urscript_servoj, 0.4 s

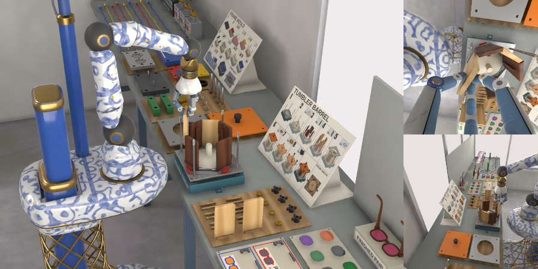R joints 21 -12 28 125 8 69 27, 326 63 263, -5 2 -100, 92 -40 -5, 7, tips 0 -17 147, 7 5 144, -7 5 145. Torso joints 540. Base. Camera -224 -1748 1349, 27 80 -53, 95 -32 0
servoj([0.3647, -0.2181, 0.4932, 2.1755, 0.1359, 1.2060, 0.4761])
rq_move(242)
set_thumb([0.000, -0.017, 0.147])
set_index([0.007, 0.005, 0.144])
set_middle([-0.007, 0.005, 0.145])
set_torso([0.540])
set_base([0.000, 0.000, 0.0000])

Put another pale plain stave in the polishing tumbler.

servoj([0.3564, -0.1223, 0.5217, 2.2963, 0.1039, 0.9933, 0.5131])
rq_move(255)
set_thumb([0.000, 0.000, 0.138])
set_index([0.005, -0.006, 0.140])
set_middle([-0.004, -0.007, 0.140])
